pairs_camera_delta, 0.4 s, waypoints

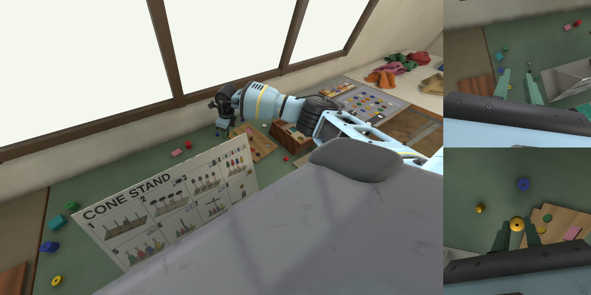R 21 -61 716, 1 64 77, 44 -70 57, 26. L -465 126 204, -5 17 99, 100 -6 6, 26. Base. Head -30 50. Camera 1362, 0 -64 -77

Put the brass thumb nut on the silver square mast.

R: position x=+105 y=-11 z=-75 rotation rx=-0.4 ry=-15.9 rz=-19.0 grip=-26 | L: position x=+1 y=+0 z=+0
